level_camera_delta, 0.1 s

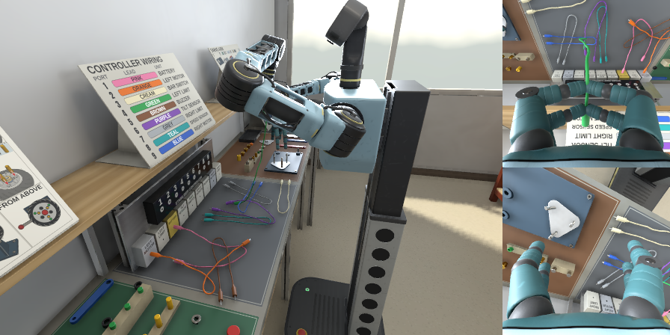R 118 482 1265, 0 100 0, 12 0 -99, 112, tips 19 -66 131, 19 66 131, -19 66 131, -19 -66 131. L 3 256 952, -27 96 8, -29 0 -96, 0, tips 19 5 108, 19 -6 107, -19 -7 108, -19 6 108. Base. Camera 660, -2 44 90, 100 4 0

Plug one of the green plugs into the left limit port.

R500500500500500500500t500500500i500500500m500500500r500500500 L502440492502499506500t500491492i500513488m500515488r500486488 B500500500
